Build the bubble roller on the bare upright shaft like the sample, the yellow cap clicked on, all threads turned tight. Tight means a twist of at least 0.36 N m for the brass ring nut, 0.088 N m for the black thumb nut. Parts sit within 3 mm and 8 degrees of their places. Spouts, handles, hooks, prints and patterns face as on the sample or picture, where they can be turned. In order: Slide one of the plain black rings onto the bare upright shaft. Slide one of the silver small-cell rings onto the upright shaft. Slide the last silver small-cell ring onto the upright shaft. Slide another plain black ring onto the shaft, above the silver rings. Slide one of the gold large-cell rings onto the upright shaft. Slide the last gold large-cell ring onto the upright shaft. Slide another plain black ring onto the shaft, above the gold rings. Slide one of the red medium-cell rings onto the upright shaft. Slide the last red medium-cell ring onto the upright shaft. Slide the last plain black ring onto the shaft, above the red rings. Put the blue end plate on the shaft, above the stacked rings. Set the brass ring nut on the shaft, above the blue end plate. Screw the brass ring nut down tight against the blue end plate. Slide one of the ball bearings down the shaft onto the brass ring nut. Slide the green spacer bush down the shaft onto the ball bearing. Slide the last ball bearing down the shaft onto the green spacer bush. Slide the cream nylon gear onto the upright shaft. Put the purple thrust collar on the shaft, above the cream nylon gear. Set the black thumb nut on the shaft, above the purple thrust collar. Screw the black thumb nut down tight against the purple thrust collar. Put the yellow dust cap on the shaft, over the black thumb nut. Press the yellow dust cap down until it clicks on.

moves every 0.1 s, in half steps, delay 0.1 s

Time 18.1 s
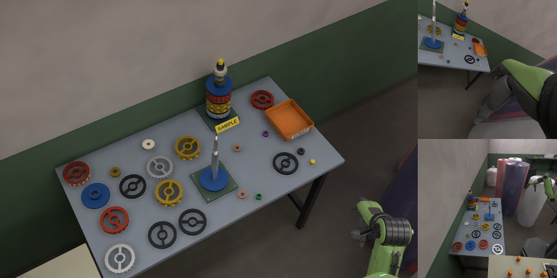C554 R614800387500600500508500600096t515488623i521606624m504606625r487607622e612809319

hold
Rm500498500
Ri498500500m500481499r500489501
Ri496500500m500456485r500458494
Ri495500500m502446462r502437467
Rm502461457r503451448
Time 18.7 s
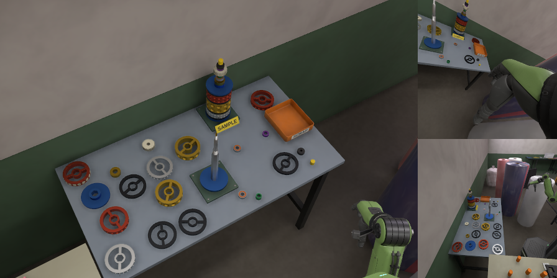C554 R614800387500600500508500600085t515488623i518605624m504570616r487575619e612809319

Ri498500500m502484470r502480459
Rr501497481
Rm500499494r500499493
Rt500501500i500499500m500500496r500500495
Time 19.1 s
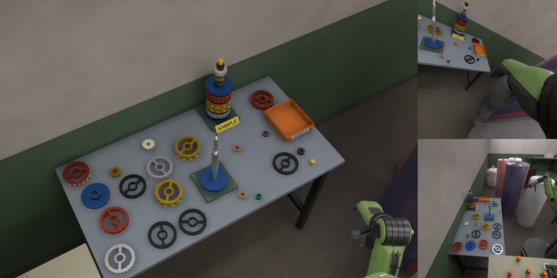C554 R614800387500600500508500600072t515488623i515605624m506544578r490540571e612809319

R500498513501504504500t500509501i500491501r500501496
R500494532504510507500t500514501i500488501
R499490555508516512500t500514499i500485495
R501486571510522516500t500512493i500486489
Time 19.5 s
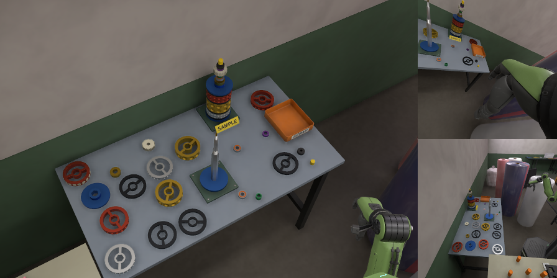C554 R613799392497600502513498599055t515499624i515594625m506544575r490540566e612808321

R501484580511524520500t500513485i500487483
R502482582513524519500t501510485i501491488
R503484571512520517500t500504491i500497494
R502488556509516514500t500500498i500501500
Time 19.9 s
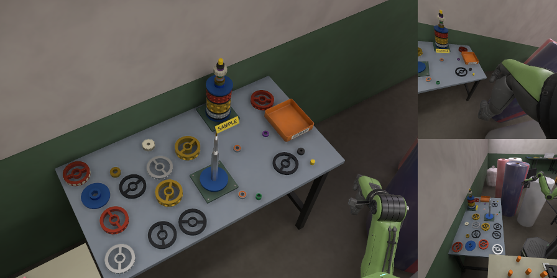C554 R613795410484598512531494595030t516515609i516577608m506544575r490540566e613804330

R501492534505510509500t500507498i501495499m500500498r500500499
R502496512503504503500t500503498i500498500m500500499r500500501
Rt500505498i501495498r500500499
Rt500499499i500501500m500500501r500500501
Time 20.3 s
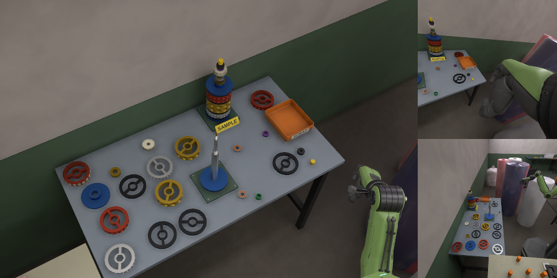C554 R613794416480597516537493593025t516519607i516574607m506544573r490540566e613801334

R499500498t500499500
B500500506
B500500520
R498500501 B500500539
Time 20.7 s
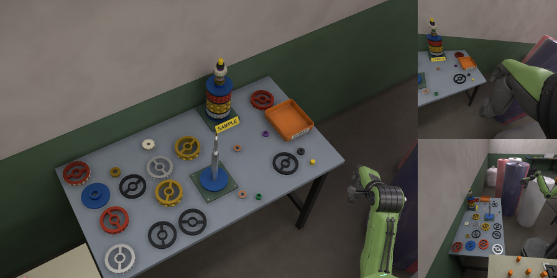C554 R612794416480597516536492593026t516518606i516575607m506544574r490540567e613801334

R496500501 B500500553
B500500558
R496500501 B500500554
R500500500 B500500543
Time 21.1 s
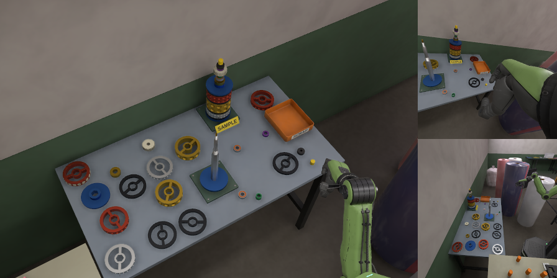C554 R588794422477597512521492598026t516518606i516575607m506544574r490540567e604801340

B500500525
B502500507
R504500499 B509500499
B520500498
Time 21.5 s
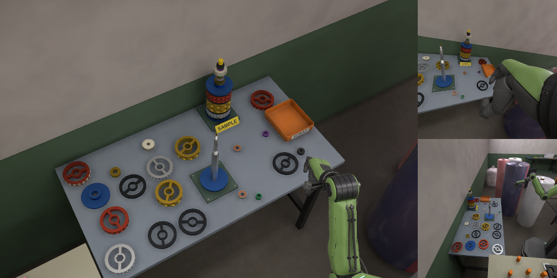C554 R578794423477597511514492599026t516518606i516575607m506544574r490540567e598801343

B531500499
B541500500
B549500500
B556500500
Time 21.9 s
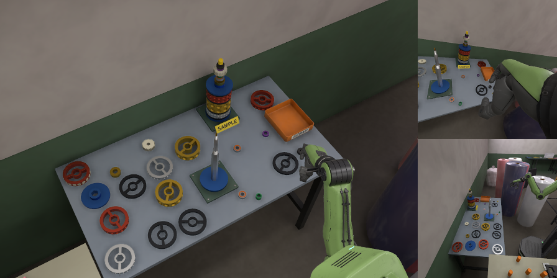C554 R577794438477597511514492599026t516518606i516575607m506544574r490540567e596801355

B561500501
B564500501
B566500501
B565500500
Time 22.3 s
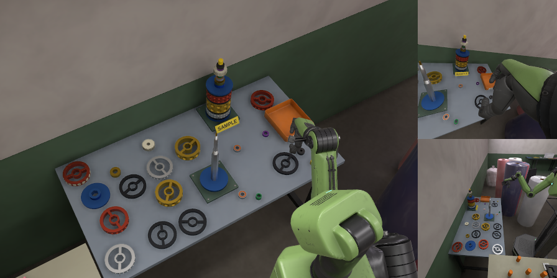C554 R572794465477597511514492599026t516518606i516575607m506544574r490540567e592801381

B563500500
B558500500
B553500501
B545500501
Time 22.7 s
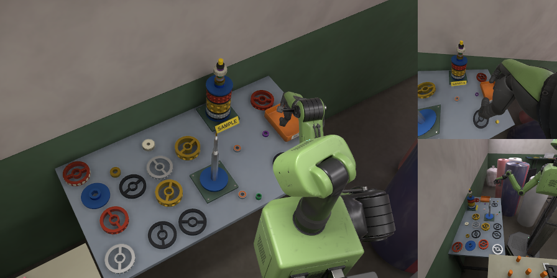C554 R568794492477597511514492599026t516518606i516575607m506544574r490540567e587801409

B535500500
B525500500
B514500500
B505500502
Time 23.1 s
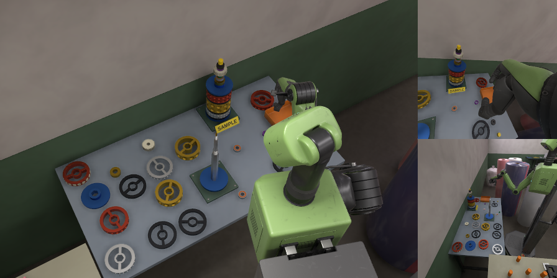C554 R565794506477597511514493599026t516518606i516575607m506544574r490540567e585801425

B500500508
B499500518
B500500530
R497500503 B500500541
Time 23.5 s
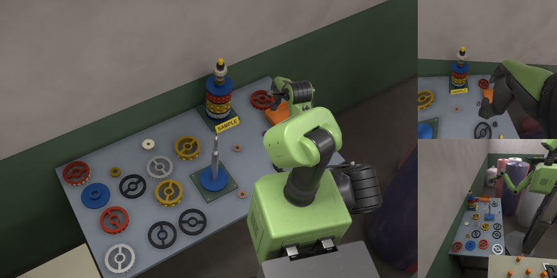C554 R560794506476597510511492599026t516518606i516575607m506544574r490540567e583801427

B500500550
R497500499 B500500557
B500500564
R497500499 B500500570
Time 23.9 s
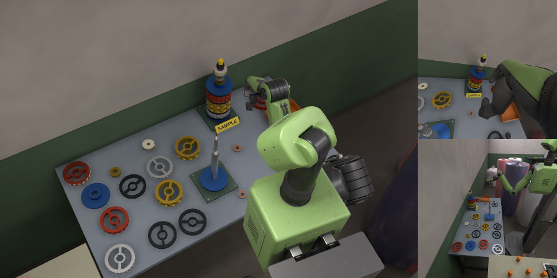C554 R535794506475597506495492600026t516518606i516575607m506544574r490540567e572801430

B500500574
B500500577
R500500500500500500500 B500500579
R499498498 B500500579
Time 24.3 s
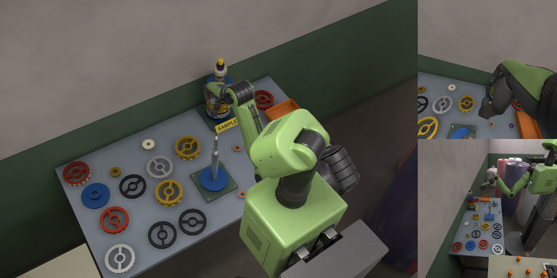C554 R501794498474597500472492596026t516518606i516575607m506544574r490540567e555801433

B500500576
B500500573
B500500568
B500500561
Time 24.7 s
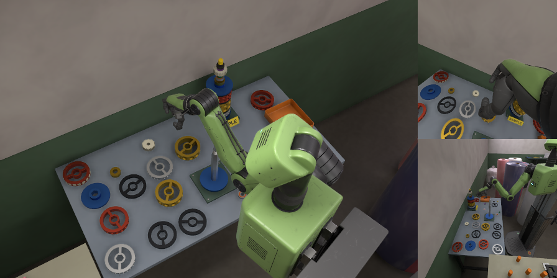C554 R470794482475597494451492587026t516518606i516575607m506544574r490540567e536801431

R502500499 B500500554
B500500545
B500500535
B500500525
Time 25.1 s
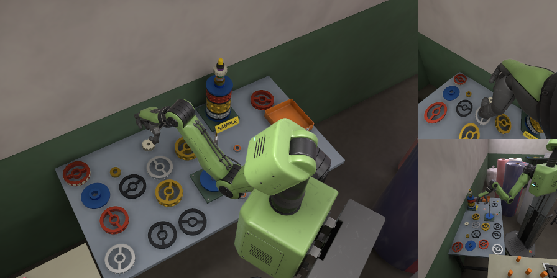C554 R451794468476597490438492578026t516518606i516575607m506544574r490540567e524801428

R503500501 B500500514
hold
R503500501500500500500
hold
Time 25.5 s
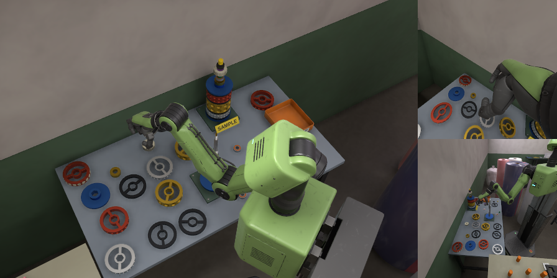C554 R447794464476597490435492576026t516518606i516575607m506544574r490540567e520801426

hold
hold
hold
R500506500e500506500
R500520500e500520500
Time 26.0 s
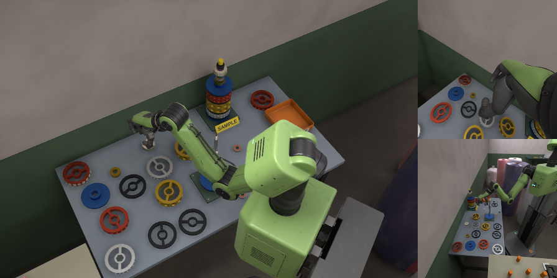C554 R448794465476597490435492576026t516518606i516575607m506544574r490540567e521801426

R500536500e500534500
R500546500e504542499
R500548500e505544496
R500546500e504542499
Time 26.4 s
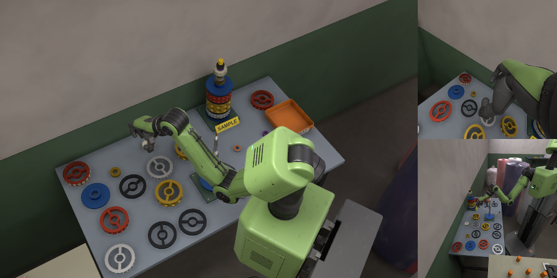C554 R448801465477597490435492576026t516518606i516575607m506544574r490540567e521808426

R500540500e500540500
R500540500e500540500
R500538500e500540500
R500538500e498540501
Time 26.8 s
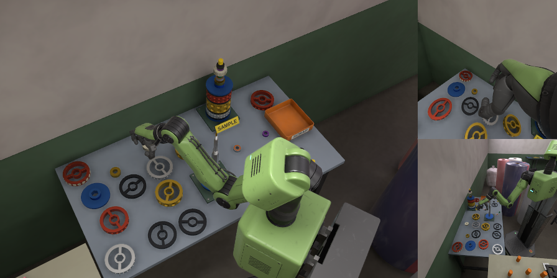C554 R448811465476597490435492576026t516518606i516575607m506544574r490540567e522817426

R500536500e496540501
R500528500e493536504
R500512500e495520504
R500502500
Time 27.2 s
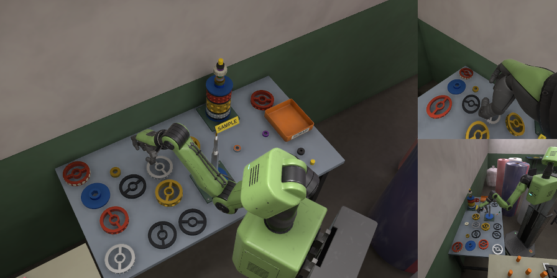C554 R448819465476597490435492576026t516518606i516575607m506544574r490540567e521826426

hold
hold
hold
R496524501498502501500
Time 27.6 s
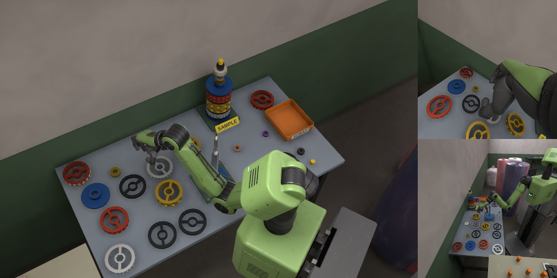C554 R448819465476597490435492576026t516518606i516575607m506544574r490540567e521826426

R491550503495506504500
R487574506493508504500
R487588506492510507500
R487596506492512507500
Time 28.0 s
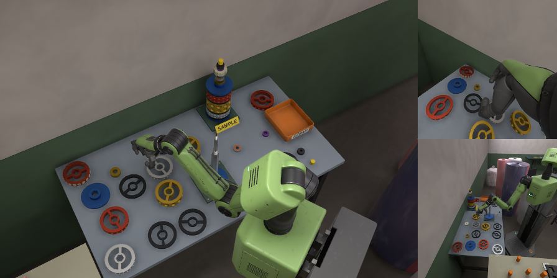C554 R446829465474596488438494578026t516518606i516575607m506544574r490540567e525829424

R485598507492512507500
R485598507492512507500
R487598506492510509500
R487596506492510509500
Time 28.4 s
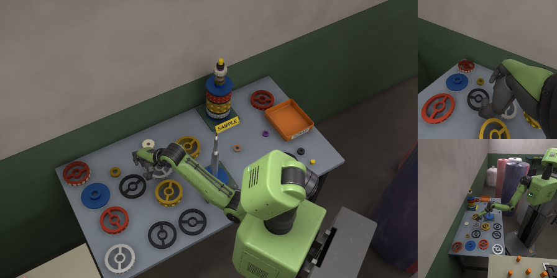C554 R443850467468593484446496584026t516518606i516575607m506544574r490540567e531833420

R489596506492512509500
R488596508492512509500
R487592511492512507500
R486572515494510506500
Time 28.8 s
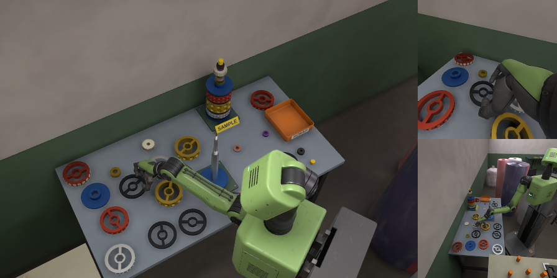C554 R439871468461590481453498588026t516518606i516575607m506544574r490540567e534834418

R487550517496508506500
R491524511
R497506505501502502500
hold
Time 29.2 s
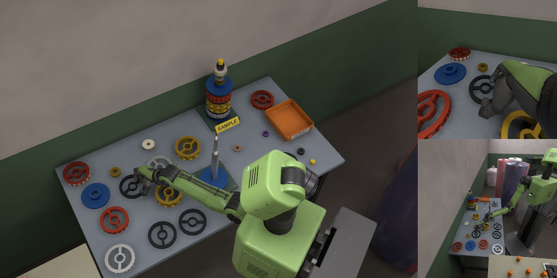C554 R436883470457588480458500591026t516518606i516575607m506544574r490540567e531833420

R503500501
hold
R496502506
R481504519
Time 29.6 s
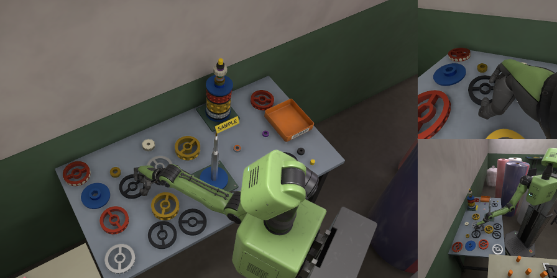C554 R436883471456588480459500591026t516518606i516575607m506544574r490540567e531833420

R468510530500502500500
R468526530
R477536525
R488536515499500498500
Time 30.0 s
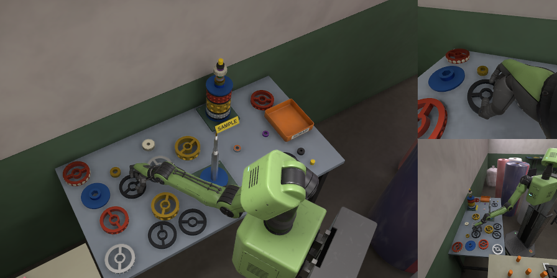C554 R431886476456588481459500591026t516518606i516575607m506544574r490540567e524829425

R497530505
R501526502
R500520500
hold
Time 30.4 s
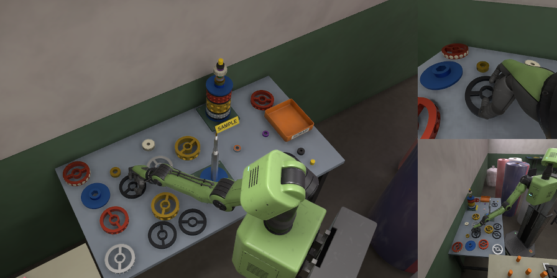C554 R429893477457588480459500591026t516518606i516575607m506544574r490540567e519824428

hold
hold
hold
R501502502
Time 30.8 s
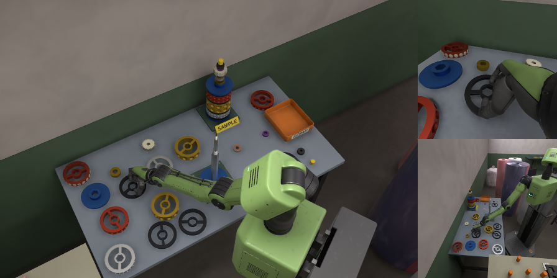C554 R429894477457588481459500591026t516518606i516575607m506544574r490540567e518824429

R501504502
R500504500
R500504500
R500504500
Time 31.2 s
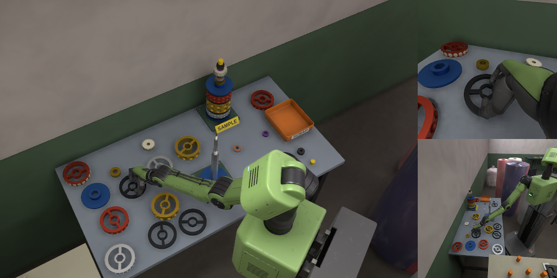C554 R429895478457588481459500591026t516518606i516575607m506544574r490540567e518824429

R500504500
R500504500
R500506500
hold
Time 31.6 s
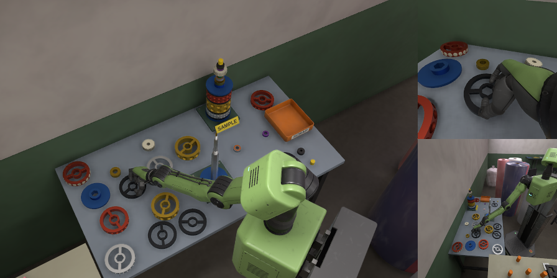C554 R429896478457588481459500591026t516518606i516575607m506544574r490540567e517823430

R500500500
hold
hold
hold
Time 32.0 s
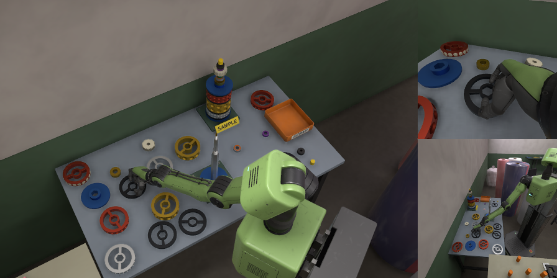C554 R429896478457588480459500591026t516518606i516575607m506544574r490540567e517823430

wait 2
R499500498
Rt500504500i500496500
Rt501512500i501488501
hold
Rt501506500i500500499
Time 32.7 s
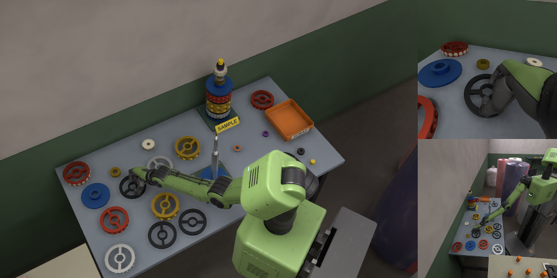C554 R429895478457588481459500591019t516523607i517570609m506544574r490540567e517823429

R502502499t500499498i501498497m500500499r500500499
Rt500501497i501495496m500500497r500500497
R500498500i501493498
R500488500t500503499m500500497r500500497
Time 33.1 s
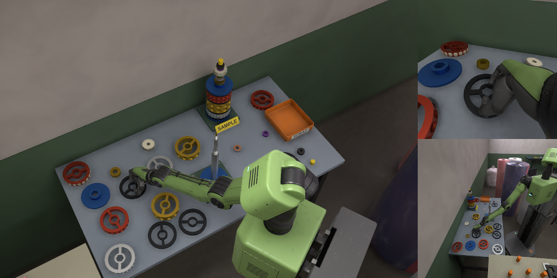C554 R429896477457588480459500591020t517522606i517570607m506544572r490540565e517823429

R498478501m500500497r500500497
R498464501m500500497r500500497
R500456500t500502499i501496499m500500497r500500497
R502456499i501495499m500500497r500500497
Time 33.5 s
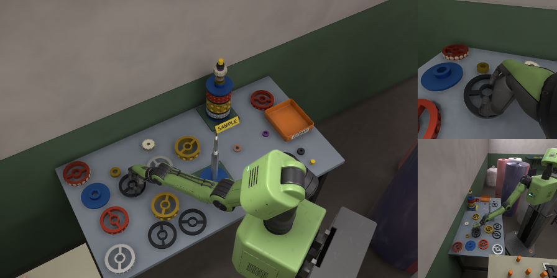C554 R429890478457588480459500591020t517522607i517570608m506544568r490540561e520825428

R500462500t500503498i501495498m500500497
R500478500t500504498i501494498m500500497r500501498
hold
R499498498m500501498r500501498
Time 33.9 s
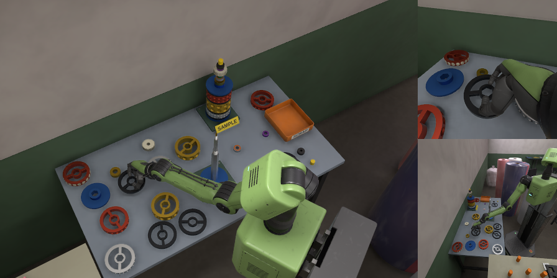C554 R429884478457588481460500591019t517522607i517570609m506544565r490541558e522827427

Rr500501499
hold
R500490500r500501499e502494499
R500478500e502480499
R500464500e502466499
